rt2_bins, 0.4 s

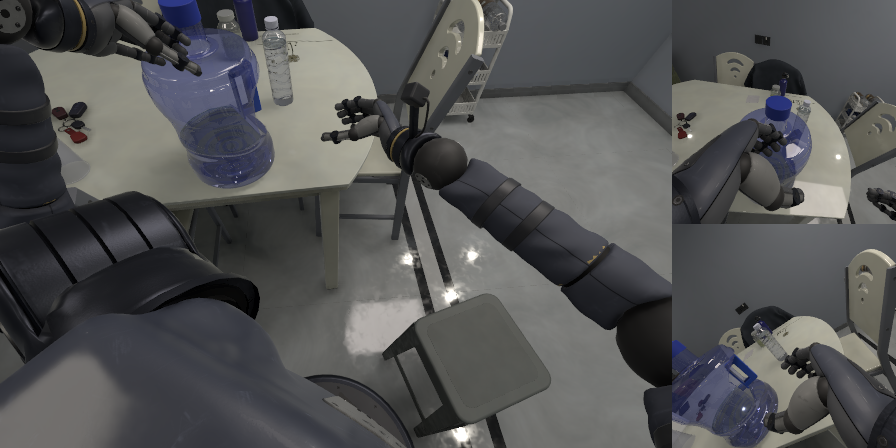R 469 352 953, -36 88 -32, 92 38 1, 67, tips 15 6 125, 21 88 126, 4 88 125, -12 89 122, -28 90 109. L 319 516 1081, 64 -28 -71, -40 -92 0, 65, tips 15 -6 125, 21 -88 126, 4 -85 126, -12 -84 123, -28 -91 109. Camera 105 46 1314, 43 36 -82, 64 -77 0

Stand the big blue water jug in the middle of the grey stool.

0 128 128 128 128 128 128 77 128 128 128 128 128 128 128 128 128 128 128 128 128 128 128 84 163 110 133 141 129 17 128 130 128 128 126 128 128 124 128 128 123 127 128 126 127
